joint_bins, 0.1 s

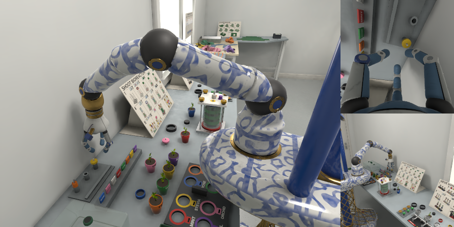R joints -41 59 -41 79 44 54 -9, 610 165 103, 7 2 -100, 100 -2 7, 40, tips 0 -28 147, 24 14 147, -24 14 147. Torso joints 593. Base. Camera 60 607 602, 40 -78 -48, -89 -45 -2

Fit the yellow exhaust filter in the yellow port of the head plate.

129 133 129 120 130 129 123 71 128 128 128 128 128 128 128 128 128 128 128 128 128
